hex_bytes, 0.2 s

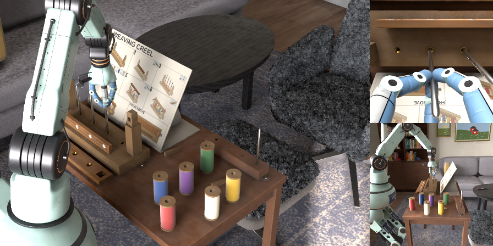R -269 1068 1620, 0 100 0, -24 0 97, 3, tips 0 -7 146, 8 5 148, -9 6 148. Base. Camera 1229, 0 58 82, 100 0 0

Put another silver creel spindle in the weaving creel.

80480A8528038007F2FFF800800800800800800800800800800800800
